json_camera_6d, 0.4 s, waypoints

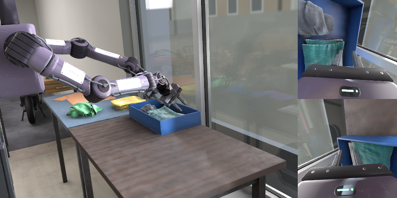R 171 37 1540, 64 62 46, -62 77 -16, 31. L 82 2 1712, 64 62 46, 63 -76 16, 31. Base. Camera 544, -8 -97 -25
{"right": {"position": [0.171, 0.037, 1.540], "rotation": [0.453, 0.185, -0.872, -0.623, 0.766, -0.161], "gripper": 0.031}, "left": {"position": [0.082, 0.002, 1.712], "rotation": [-0.446, -0.188, 0.875, 0.627, -0.763, 0.156], "gripper": 0.031}, "base": [0.000, 0.000, 0.000]}

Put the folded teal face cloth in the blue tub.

{"right": {"position": [0.143, 0.006, 1.523], "rotation": [0.453, 0.190, -0.871, -0.672, 0.715, -0.193], "gripper": 0.040}, "left": {"position": [0.052, -0.030, 1.697], "rotation": [-0.446, -0.190, 0.875, 0.674, -0.714, 0.189], "gripper": 0.040}, "base": [0.000, 0.000, 0.000]}
